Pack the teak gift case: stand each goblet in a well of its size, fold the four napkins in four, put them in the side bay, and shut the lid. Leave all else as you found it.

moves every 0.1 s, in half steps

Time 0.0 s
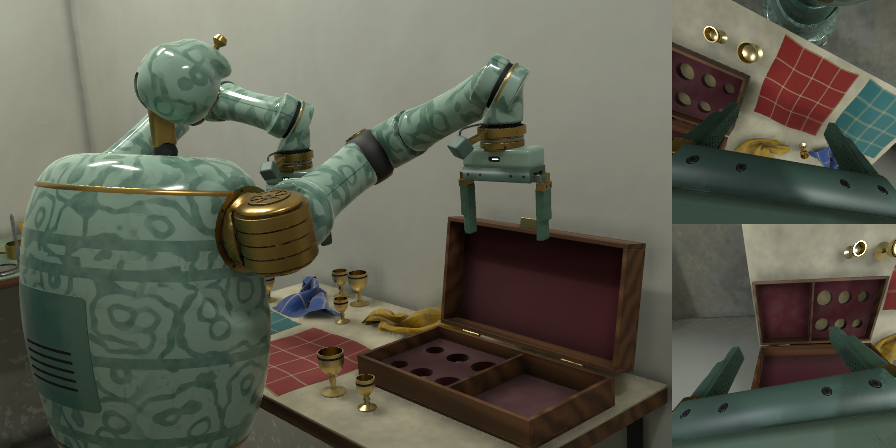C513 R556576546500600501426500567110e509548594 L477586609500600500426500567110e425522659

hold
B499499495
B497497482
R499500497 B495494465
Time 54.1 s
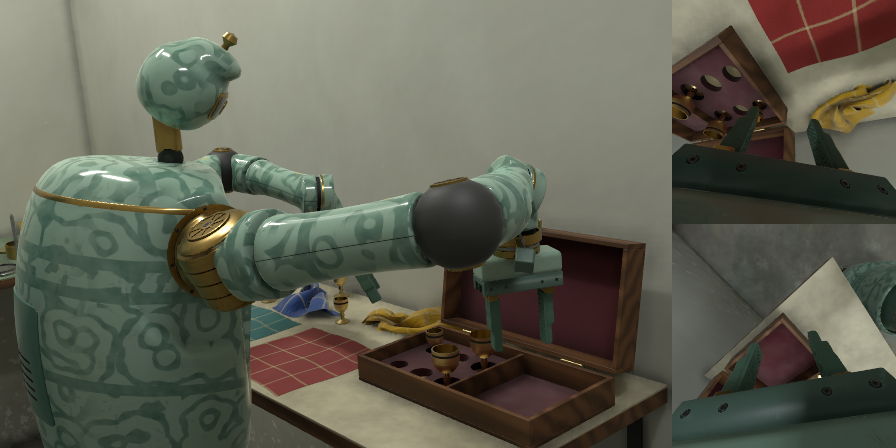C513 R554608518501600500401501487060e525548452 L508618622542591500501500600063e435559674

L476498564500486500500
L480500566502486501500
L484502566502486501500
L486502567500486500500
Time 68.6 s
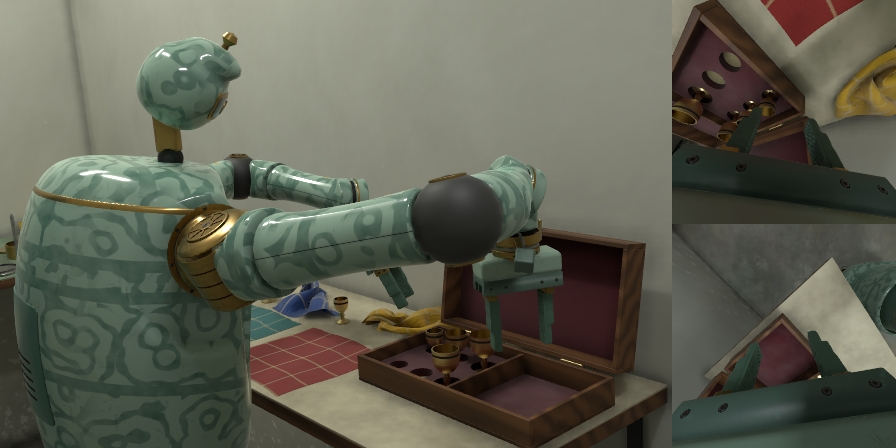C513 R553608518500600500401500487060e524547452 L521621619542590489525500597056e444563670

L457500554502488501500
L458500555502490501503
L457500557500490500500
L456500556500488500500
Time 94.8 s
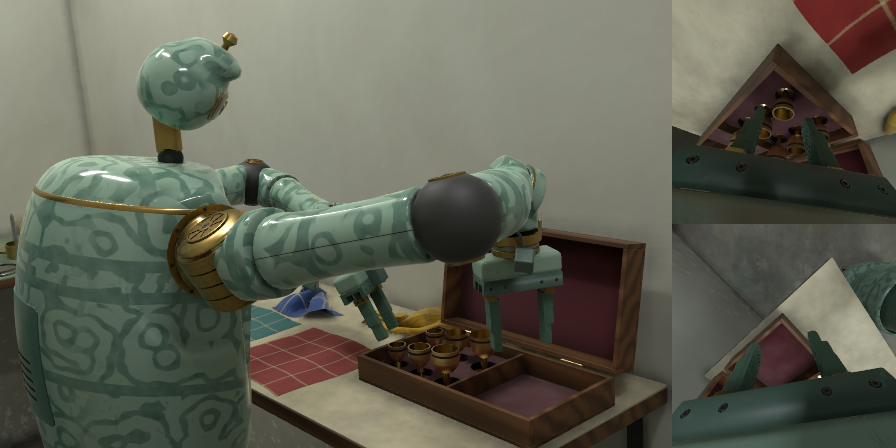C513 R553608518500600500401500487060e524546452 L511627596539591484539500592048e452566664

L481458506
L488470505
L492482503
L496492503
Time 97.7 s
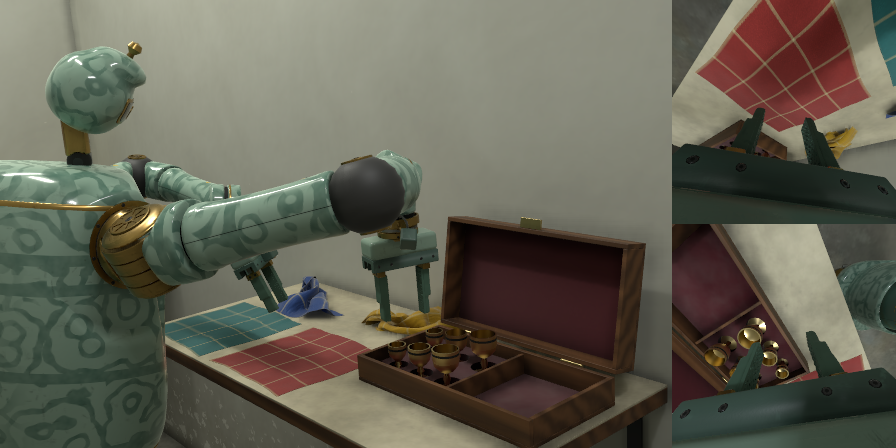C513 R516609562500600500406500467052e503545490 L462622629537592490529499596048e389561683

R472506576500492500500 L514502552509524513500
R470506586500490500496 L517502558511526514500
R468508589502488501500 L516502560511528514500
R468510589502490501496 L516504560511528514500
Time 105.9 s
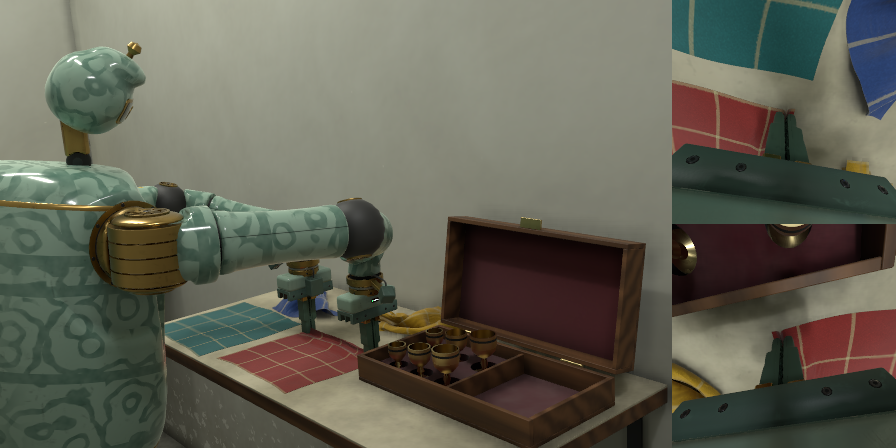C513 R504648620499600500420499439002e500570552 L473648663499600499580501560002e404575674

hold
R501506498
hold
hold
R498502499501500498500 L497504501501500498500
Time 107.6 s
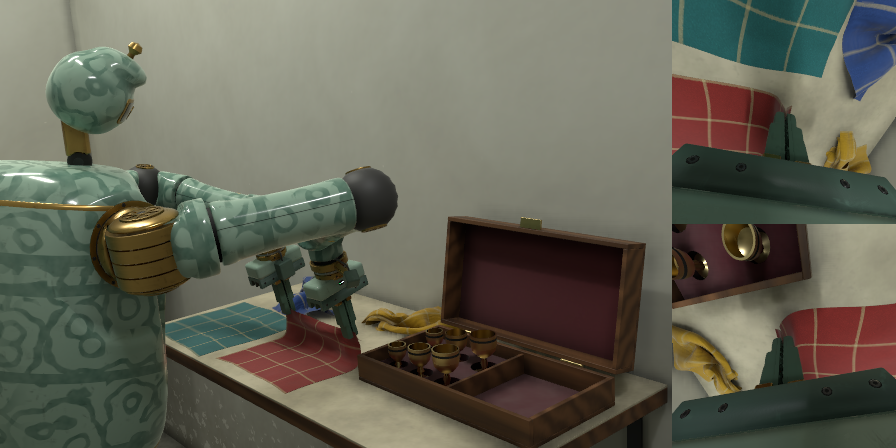C513 R494634613517598513422522441002e505556541 L464634656517598513578478559002e391565683

R470484480507500490500 L471486478507500490500
R470488480507500490500 L471488478507500490500
R470492480509500491500e498478495 L471492478507500490500
R468496479509500491500e498486499 L468496479507500490500
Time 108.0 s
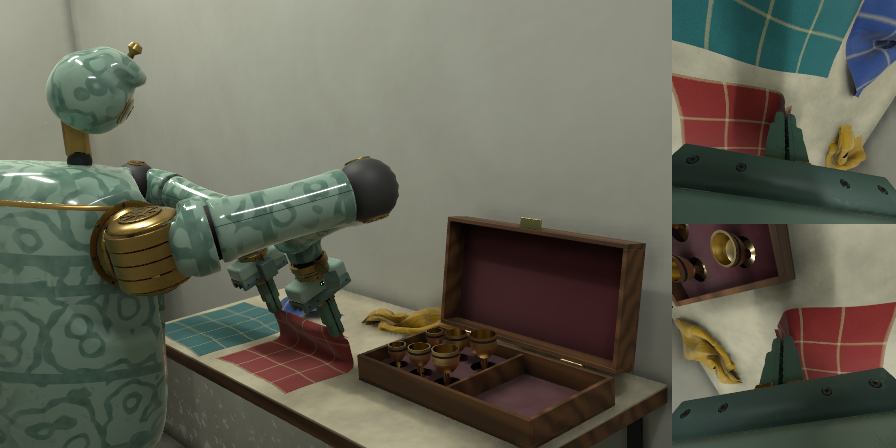C513 R488632609524595519424531443002e505552539 L457631652525595518576469557002e387564684

R466498478507500490500e500492500 L468500479506500492500
R469502477507500490500e497496505 L468502479508500493500
R472504481507500490500 L471504478509500491500
R470508480507500490500 L471510478507500490500
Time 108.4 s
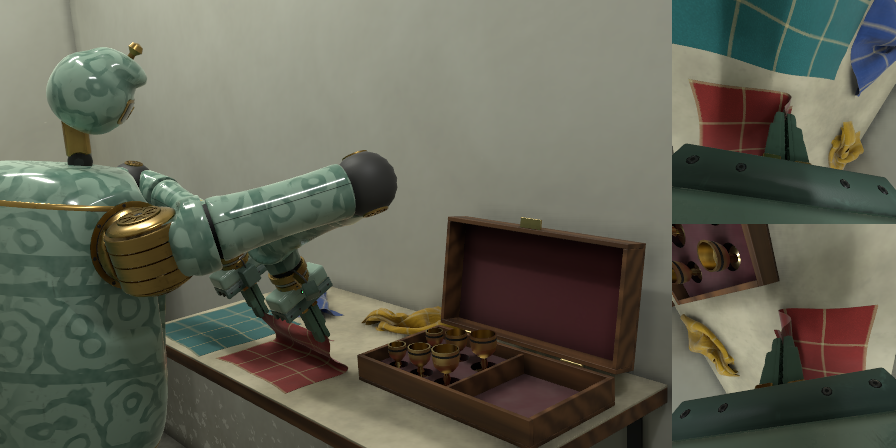C513 R481632605531592524427539445002e505550540 L451632647531592524574461555002e385564685

R470514480507500490500 L471514478507500490500
R469516482507500490500 L472516481507500490500
R472518484507500490500 L473518482507500490500
R474522485507500490500 L475522483507500490500
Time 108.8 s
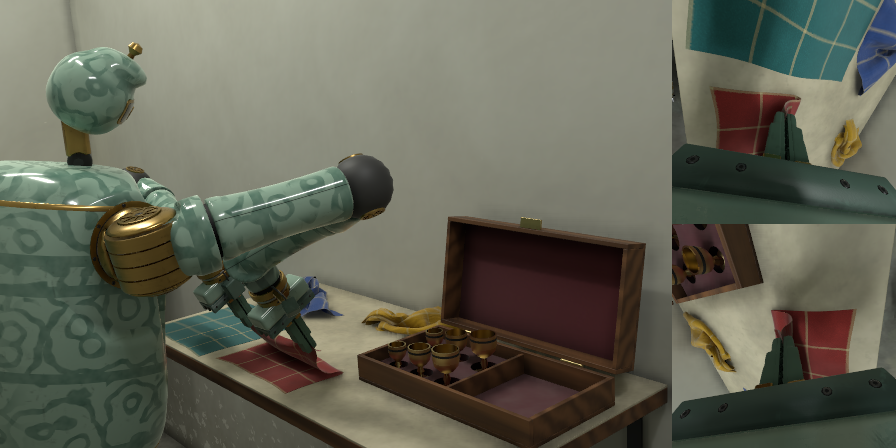C513 R475635601538588528430548447002e503552544 L445635643538588528571453553002e384568685

R477526484507500490500 L477526484507500490500
R479528485506500492500 L479530485506500492500
R480530487505500494500 L482530486505500494500
R487530491 L485530490
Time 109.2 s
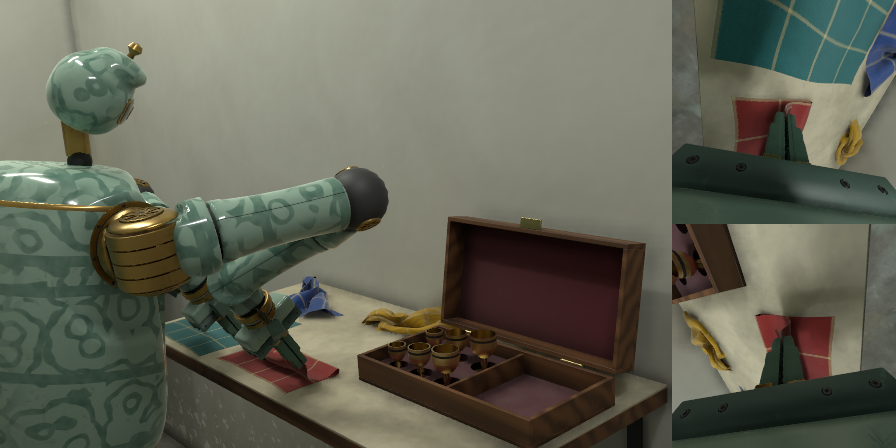C513 R471641597543584532433554449002e502558550 L440641640543584532567446551002e385574684

R490528493 L488530492e505518496
R494520495 L493522496
R495512497 L496512498
L498504499
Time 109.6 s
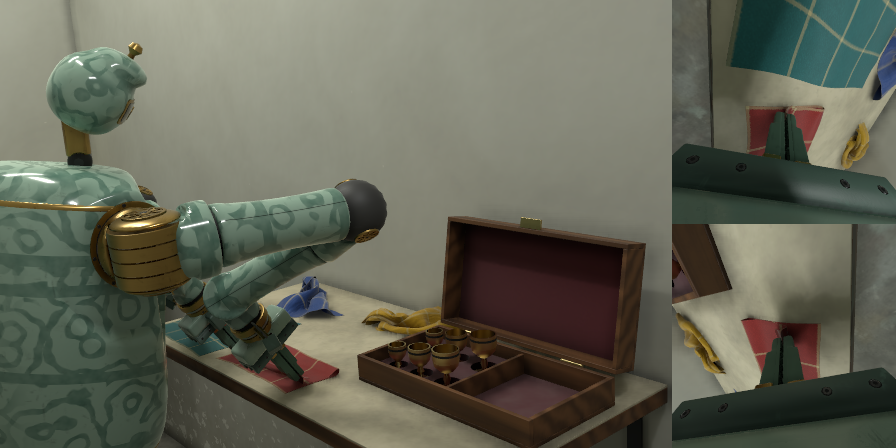C513 R470646596544584532433555450002e501562551 L439646639543584533567446550002e386577684

R498502499
hold
hold
R502500501500500500510 L500498500500500500510
R504498502500500500511 L502496501500500500511
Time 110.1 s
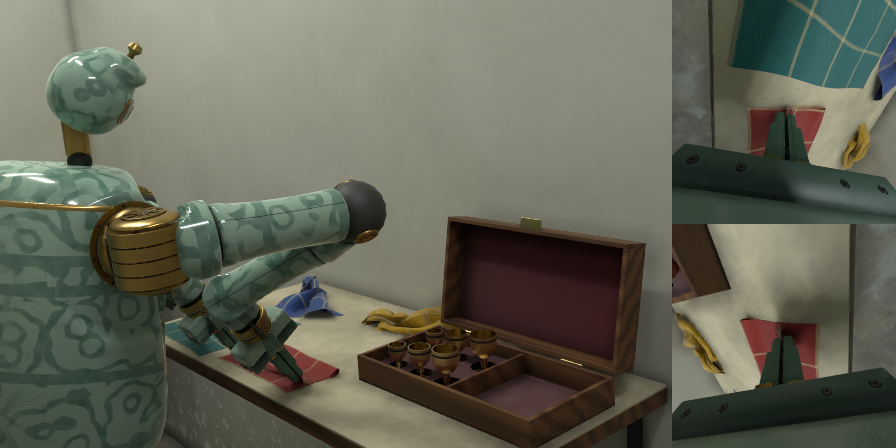C513 R469646596544584532433555449002e501562551 L439646639543584533567446550010e386577684

R505496503 L504496502
R504494505500500500513 L506496505500500500513
R506492505 L508492506
R508492506500500500514 L508494506500500500515
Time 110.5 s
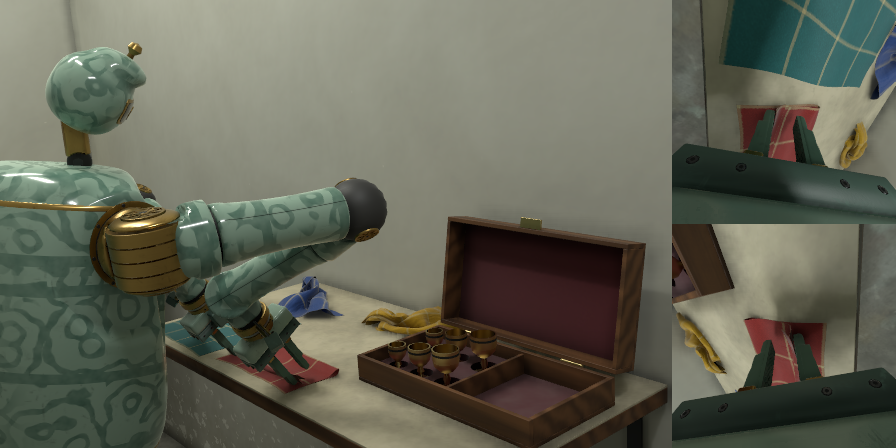C513 R471645597544584532433554449026e501562551 L440645640543584532567446551026e386576684

R511488505 L508490506
R507488504 L504490505
R500478500 L500480500
R491470495 L494472495
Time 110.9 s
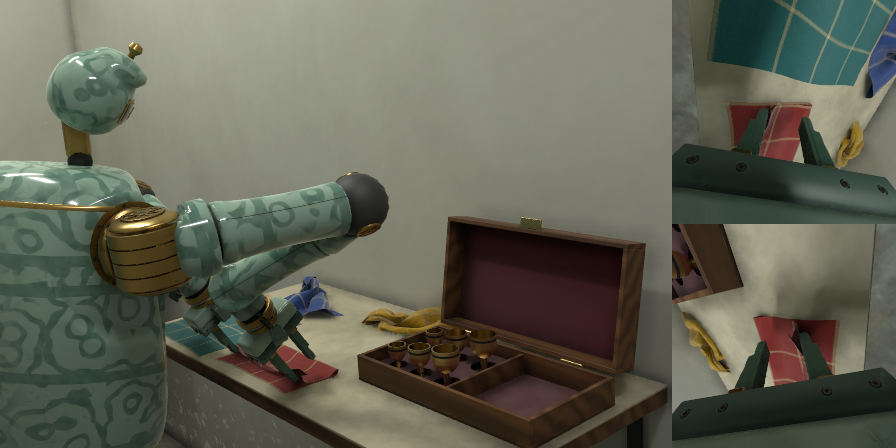C513 R472642598544584532433554449040e502559549 L441642641543584532567446551041e385574684

R490468493 L490468493
R488470492 L490468493
R490472493 L490472493
R492476494 L490476493
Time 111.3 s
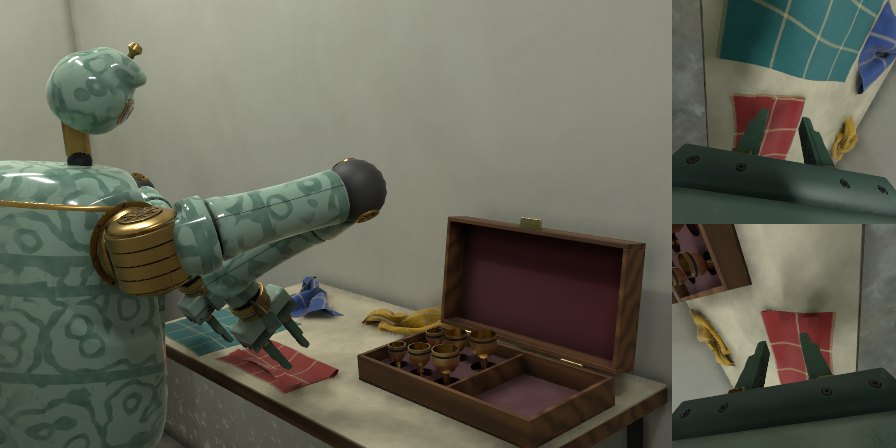C513 R470636597544584533433554449040e501554549 L439636639543584532567446550041e386570685

R494482495 L494482495
R496490495 L497488496
R498496499
hold
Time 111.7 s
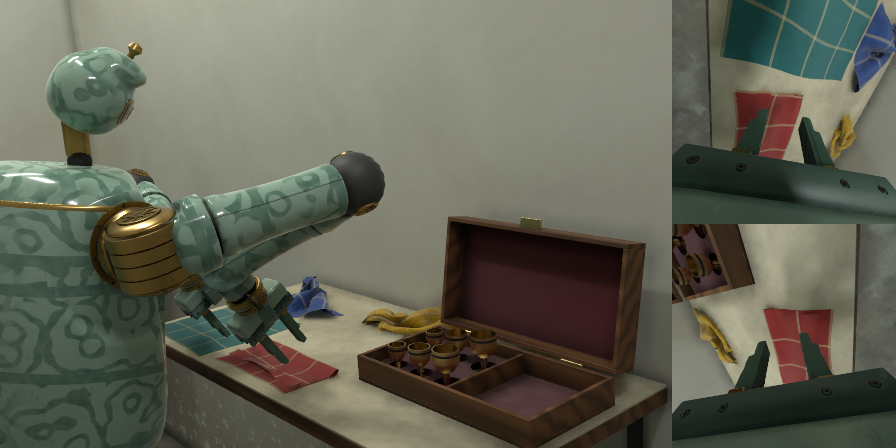C513 R469633596544584533433554449040e501551549 L438633639543584533567446550041e386568685

hold
hold
R498500499499500502500 L498502499499500502500
R496504498495500504504 L499504497495500504503
R496508498492500512500 L499506497492500512500
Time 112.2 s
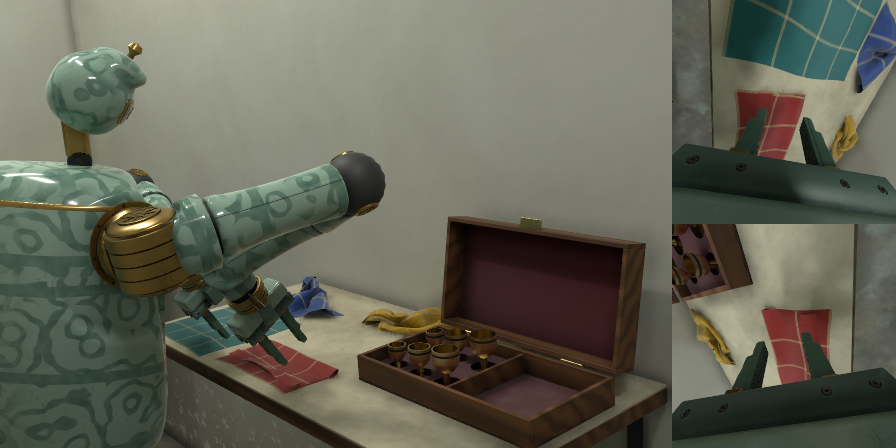C513 R469634596542586531432552448044e501552549 L438634638541586531569449552044e386568685

R496512498487500516504 L499510497489500517504
R496514495485500521500 L500514496486500520500
R494516495482500522504 L498516495482498522504
R493516496482500522500 L496516494481498524500
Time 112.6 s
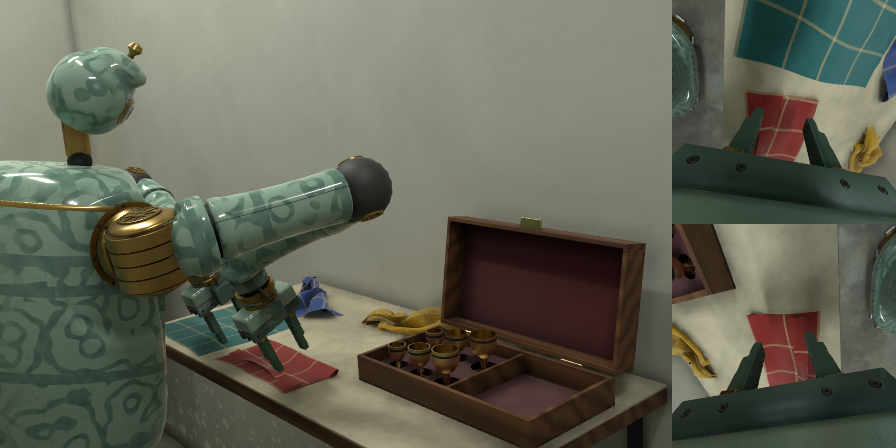C513 R468637595528594520425534443052e503553545 L438637637527594521575466557051e385567685

R490518497481500524503 L496516494481500524504
R491516495483500525500 L498516495482500522500
R493514496483502525504 L498516495482500522504
R493516496483500525500 L496514494482500522500
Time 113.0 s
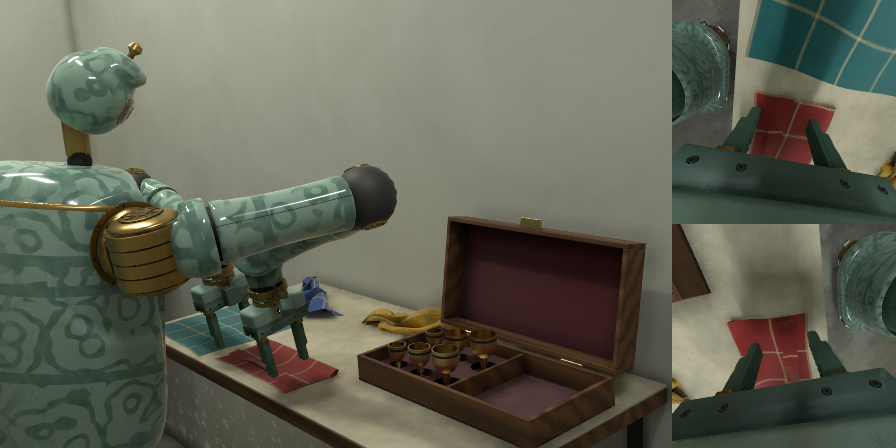C513 R466640595510599507420512441059e505556542 L438641636510599507579487560059e386568685

R493516496484500523500 L496514494484500523500
R493522496487500516500 L498520495487500516500
R497524496494500508500 L499524497493500510500
R498522499496500503500 L498522499
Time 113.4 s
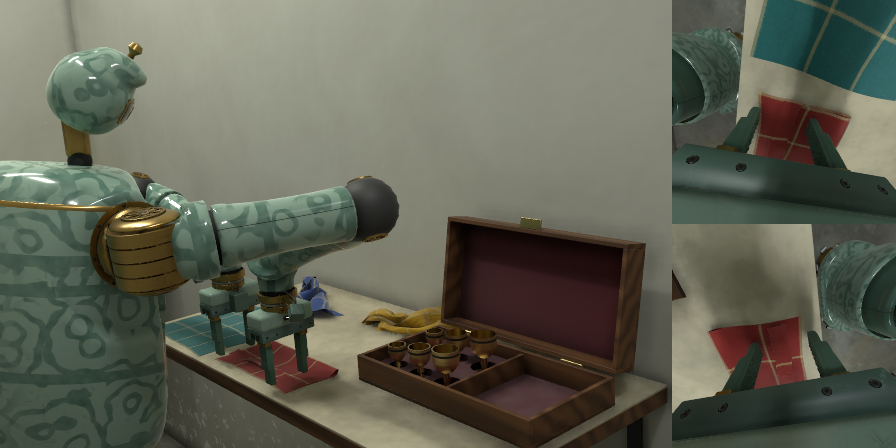C513 R465645594499600500420499440059e505560542 L437645636499600499580501561059e387570684

R500514500 L500514500
R498506499 L500508500
hold
hold
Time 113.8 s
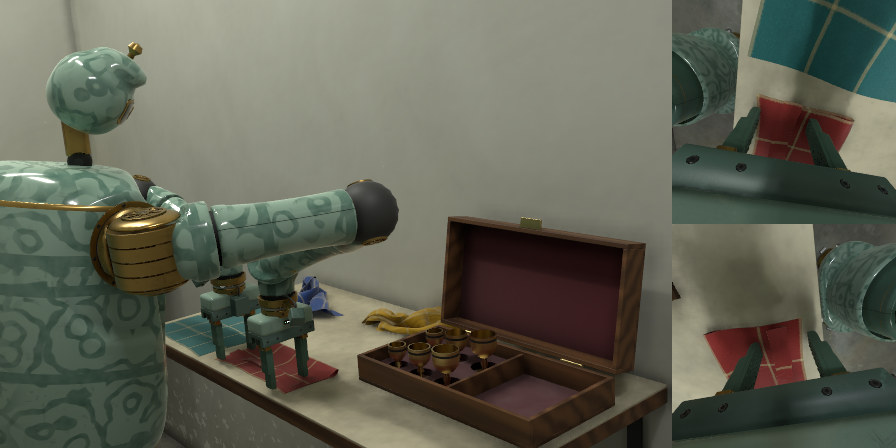C513 R465647594499600499420499440059e505561543 L438647636499600500580501561059e387572684

hold
R500502500 L498500499
R500506500 L498504499
L498506499
R498502499 L500504500
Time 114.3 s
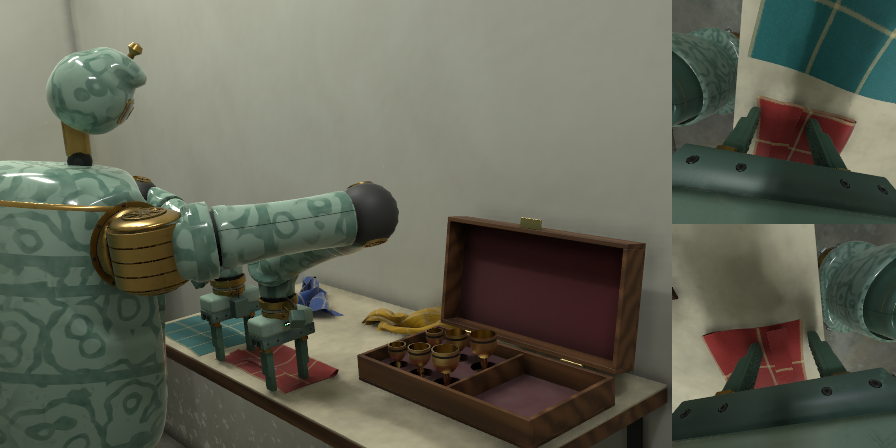C513 R465647594500600499420499440059e505562543 L437648635499600500580501561059e387572684

R498502499 L500502500
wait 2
R500500500 L500502500
hold
R500502500
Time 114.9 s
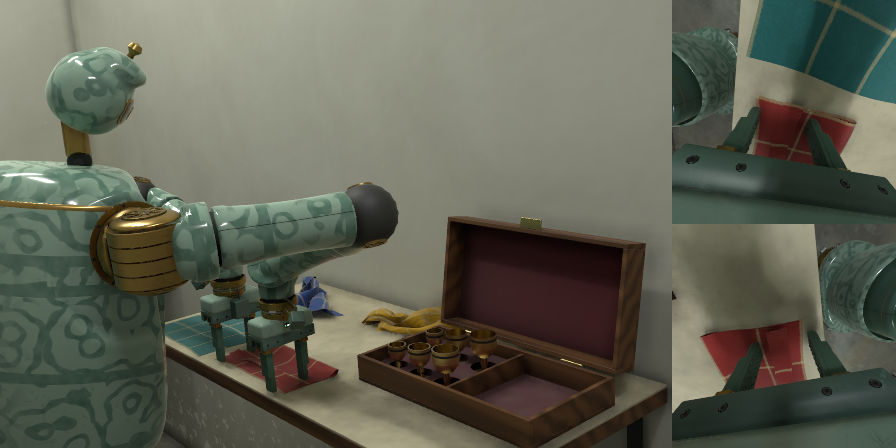C513 R465648594500600499420499440059e505563543 L438648636500600500580500561059e387573684

L498502499
hold
hold
R500498500 L500498500
R499496497 L498496499
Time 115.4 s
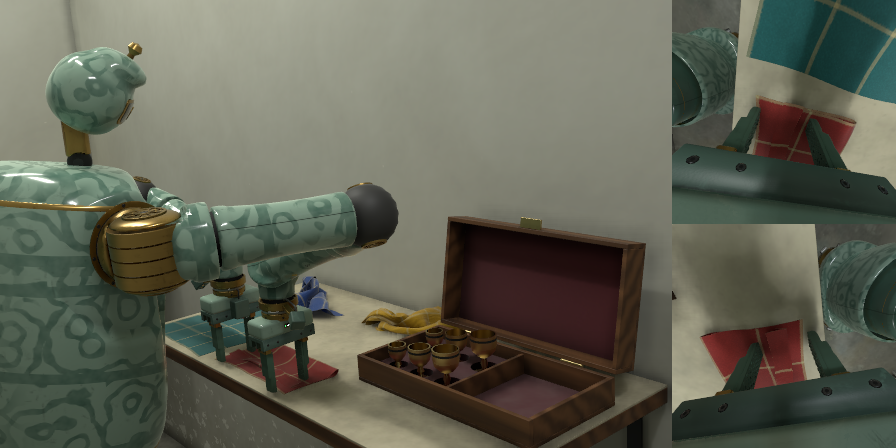C513 R465648594500600499420499440059e505563543 L438648636500600500580500561059e387573684

R497496496 L496496495
R494498495 L492498494
R492500494 L490500493
R489500495 L492500494
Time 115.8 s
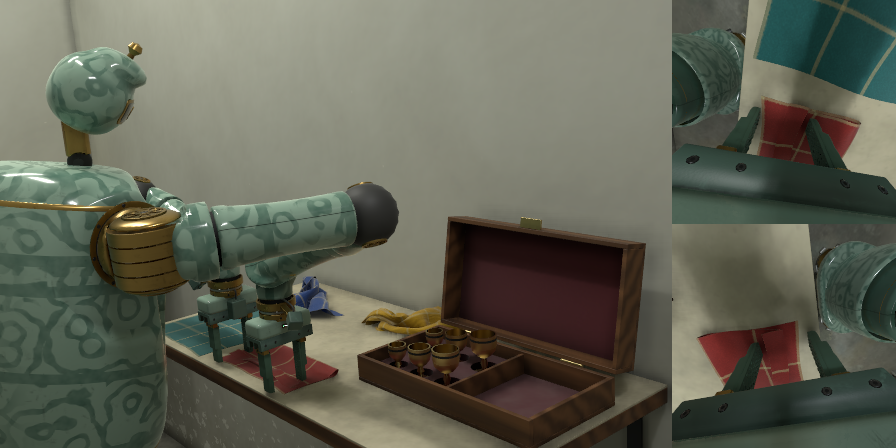C513 R464648593500600499420499440059e505562543 L436648634500600500580500561059e387572684

R491500495 L492498494
R494498495 L492498494
R494498495 L492498494
R494498495 L494498495
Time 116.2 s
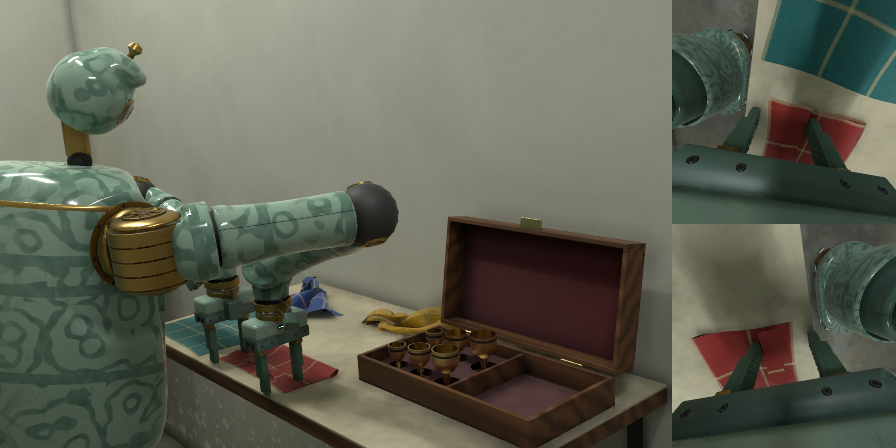C513 R462648592500600499420499440059e505562543 L435648633500600500580501561059e387572684

R494496495 L493496496
R494492495 L493492496
R493490496 L496490495
R495492497 L496490495
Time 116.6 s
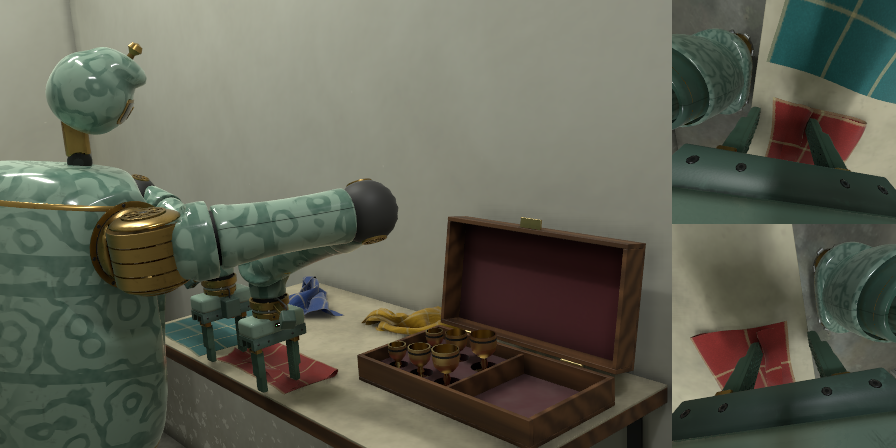C513 R461646592500600499420499440059e505561543 L434646633500600500579501561059e387571684

R496492495 L496492495
R494492495 L493492496
hold
R498496499
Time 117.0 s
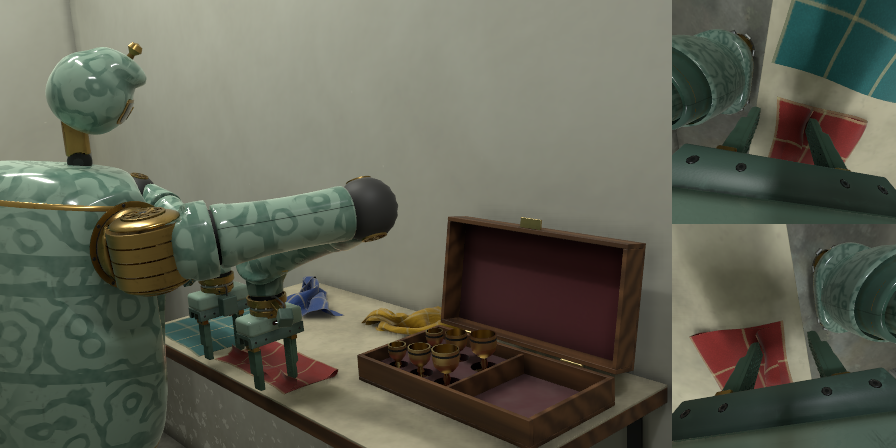C513 R460645591500600499420499440059e505560543 L432645632500600500580501561059e386570684

R500498500
hold
hold
R495498497 L496496495
R492496494 L493496492
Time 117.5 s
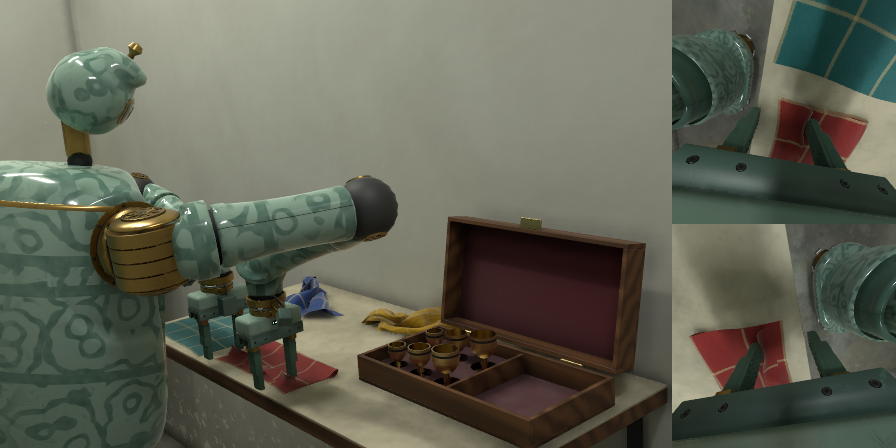C513 R460645591500600499420499440059e505560543 L432645632500600500579501561059e386570684

R488494492 L490496493
R488496492 L488496492
R487500491 L487498491
R486502488 L488500489
